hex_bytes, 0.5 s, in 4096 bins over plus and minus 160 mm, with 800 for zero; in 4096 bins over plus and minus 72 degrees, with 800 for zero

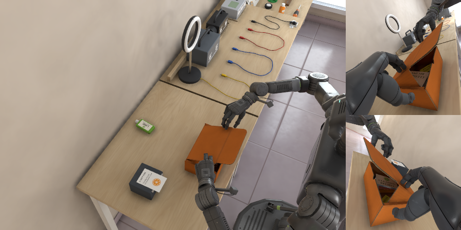R 258 1213 895, -34 84 -42, -75 -51 -42, 58, tips 15 10 124, 24 84 125, 6 83 125, -10 40 66, -22 39 60. L 142 1214 670, 14 84 52, 10 51 -85, 58, tips 15 -10 124, 23 -83 125, 7 -84 125, -10 -40 66, -21 -39 59. Base. Camera 1347, -1 78 62, 100 1 0

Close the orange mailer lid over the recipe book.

84072F8B194E7AA84B6858008008008008008008008008008008008008008008008448CD8B46B87AD7BA66D8008008008018067F4800800800800800800800800800800800800
